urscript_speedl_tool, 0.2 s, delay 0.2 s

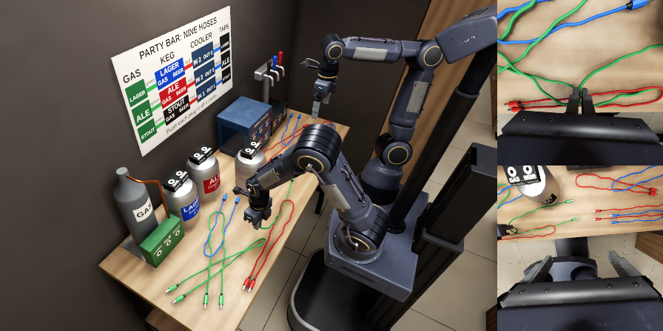R 272 588 951, 0 100 0, 50 0 86, 110. L 40 908 651, 0 100 0, 59 0 81, 5. Base. Camera 1759, 0 68 73, 100 -1 0

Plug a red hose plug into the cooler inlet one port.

speedl(in_tool([0.000, -0.002, 0.000, 0.00, 0.00, 0.00]), a=5) # right
rq_move(0) # right
speedl(in_tool([-0.007, -0.190, 0.002, 0.00, 0.00, 0.00]), a=5) # left
rq_move(255) # left
set_base([0.000, 0.000, 0.00])
